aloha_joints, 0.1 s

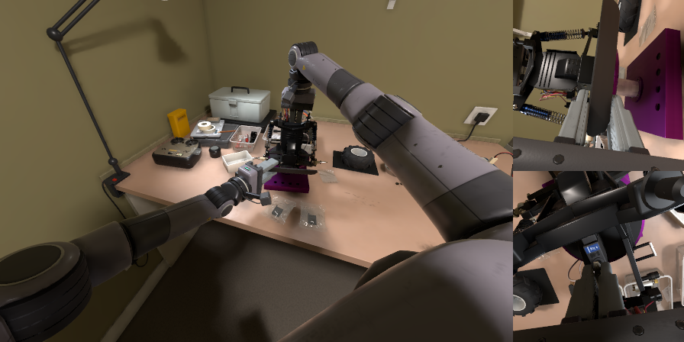R joints 93 29 -62 34 -118 104 -136, 608 -409 187, 6 -8 -99, 69 72 -1, 9. L joints 75 -15 -106 47 -105 -17 -80, 528 -278 112, 37 -93 -3, 0 4 -100, 26. Torso joints 272. Camera 136 -37 449, 71 -34 -61, -43 -90 0
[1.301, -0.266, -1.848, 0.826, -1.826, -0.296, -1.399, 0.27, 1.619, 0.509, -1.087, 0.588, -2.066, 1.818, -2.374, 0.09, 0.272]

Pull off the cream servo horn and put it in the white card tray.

[1.286, -0.262, -1.829, 0.831, -1.817, -0.282, -1.440, 0.51, 1.638, 0.514, -1.085, 0.602, -2.065, 1.824, -2.368, 0.00, 0.272]
